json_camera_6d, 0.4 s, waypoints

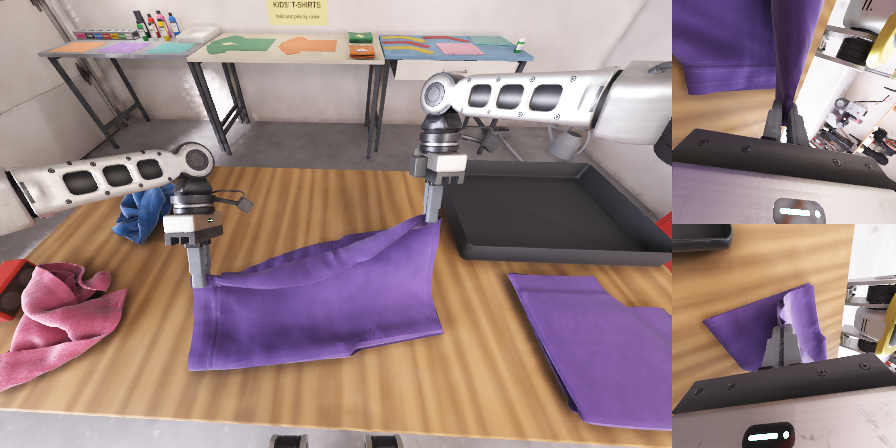R 184 -18 488, 3 93 38, 6 37 -93, 3. L -244 100 455, 4 99 10, 5 10 -99, 8. Base. Head 0 48. Camera 521, 0 -67 -74
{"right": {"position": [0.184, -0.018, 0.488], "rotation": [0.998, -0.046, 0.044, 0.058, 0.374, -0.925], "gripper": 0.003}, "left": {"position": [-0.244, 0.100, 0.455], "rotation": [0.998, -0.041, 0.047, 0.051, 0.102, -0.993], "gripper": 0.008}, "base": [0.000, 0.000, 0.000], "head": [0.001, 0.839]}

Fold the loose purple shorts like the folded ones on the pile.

{"right": {"position": [0.182, -0.019, 0.545], "rotation": [0.998, -0.046, 0.045, 0.062, 0.489, -0.870], "gripper": 0.002}, "left": {"position": [-0.244, 0.100, 0.486], "rotation": [0.998, -0.038, 0.050, 0.056, 0.157, -0.986], "gripper": 0.005}, "base": [0.000, 0.000, 0.000], "head": [0.001, 0.839]}
